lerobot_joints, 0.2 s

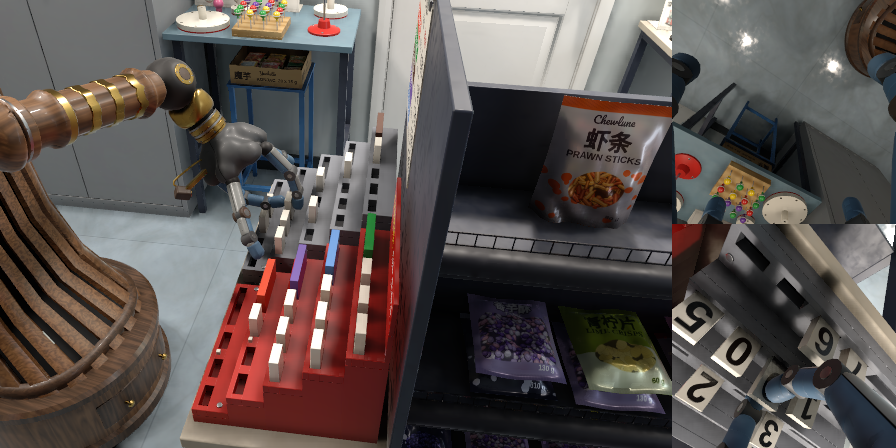R joints 33 69 -107 108 28 -70 -12, 732 -7 83, 59 12 -80, -19 98 0, 195, tips 0 -142 158, -9 0 161, 0 140 160, -32 0 184. L joints -9 100 80 117 -104 -94 -20, 426 614 403, 0 0 -100, 0 -100 0, 195, tips 0 110 179, 110 0 179, 0 -110 179, -110 0 179. Torso joints 382. Camera 1040 -727 665, -21 75 -62, 96 29 4
{"right_j1.pos": 33.0, "right_j2.pos": 69.1, "right_j3.pos": -106.6, "right_j4.pos": 107.5, "right_j5.pos": 28.0, "right_j6.pos": -70.1, "right_j7.pos": -12.1, "right_grip.pos": 100, "right_thumb_x.pos": 0.0, "right_thumb_y.pos": -141.5, "right_thumb_z.pos": 157.9, "right_index_x.pos": -9.4, "right_index_y.pos": -0.1, "right_index_z.pos": 161.4, "right_middle_x.pos": 0.0, "right_middle_y.pos": 140.3, "right_middle_z.pos": 160.4, "right_ring_x.pos": -31.6, "right_ring_y.pos": -0.2, "right_ring_z.pos": 183.6, "left_j1.pos": -9.0, "left_j2.pos": 100.3, "left_j3.pos": 79.6, "left_j4.pos": 117.1, "left_j5.pos": -103.8, "left_j6.pos": -94.5, "left_j7.pos": -19.6, "left_grip.pos": 100, "left_thumb_x.pos": 0.0, "left_thumb_y.pos": 109.8, "left_thumb_z.pos": 178.8, "left_index_x.pos": 109.8, "left_index_y.pos": 0.0, "left_index_z.pos": 178.8, "left_middle_x.pos": 0.0, "left_middle_y.pos": -109.8, "left_middle_z.pos": 178.8, "left_ring_x.pos": -109.9, "left_ring_y.pos": 0.0, "left_ring_z.pos": 178.8, "t1.pos": 381.7}

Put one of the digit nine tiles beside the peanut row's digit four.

{"right_j1.pos": 33.4, "right_j2.pos": 70.6, "right_j3.pos": -105.0, "right_j4.pos": 109.8, "right_j5.pos": 29.9, "right_j6.pos": -72.0, "right_j7.pos": -12.5, "right_grip.pos": 100, "right_thumb_x.pos": 0.0, "right_thumb_y.pos": -141.7, "right_thumb_z.pos": 157.6, "right_index_x.pos": -12.4, "right_index_y.pos": -1.1, "right_index_z.pos": 158.4, "right_middle_x.pos": 0.0, "right_middle_y.pos": 140.0, "right_middle_z.pos": 160.7, "right_ring_x.pos": -27.7, "right_ring_y.pos": 0.0, "right_ring_z.pos": 183.2, "left_j1.pos": -9.0, "left_j2.pos": 100.3, "left_j3.pos": 79.6, "left_j4.pos": 117.1, "left_j5.pos": -103.8, "left_j6.pos": -94.5, "left_j7.pos": -19.6, "left_grip.pos": 100, "left_thumb_x.pos": 0.0, "left_thumb_y.pos": 109.8, "left_thumb_z.pos": 178.8, "left_index_x.pos": 109.9, "left_index_y.pos": 0.0, "left_index_z.pos": 178.8, "left_middle_x.pos": 0.0, "left_middle_y.pos": -109.9, "left_middle_z.pos": 178.8, "left_ring_x.pos": -109.9, "left_ring_y.pos": 0.0, "left_ring_z.pos": 178.8, "t1.pos": 381.7}
